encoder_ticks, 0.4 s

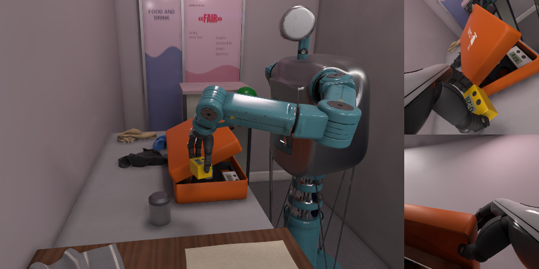R joints -19 22 17 126 -49 35 105, 409 -227 989, 64 71 -30, 44 -1 90, 33, tips 15 22 124, 21 70 125, 4 70 125. L joints 86 63 -70 86 114 -76 -55, 512 316 992, 0 -1 -100, -25 97 -1, 57, tips 15 -10 125, 21 -82 125, 4 -82 125. Torso joints 277. Base. Camera 626 1099 1340, -14 -94 -31, -99 15 0
1831,2301,2240,3483,1496,2443,3238,33,15,22,124,21,70,125,4,70,125,3030,2764,1248,3026,3346,1182,1420,57,15,-10,125,21,-82,125,4,-82,125,277,0,0,2048

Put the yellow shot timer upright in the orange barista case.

1827,2498,2206,3545,1464,2247,3428,18,15,31,122,21,64,124,4,67,124,3030,2764,1248,3027,3346,1182,1421,42,15,-26,123,21,-72,124,4,-74,124,277,0,0,2048
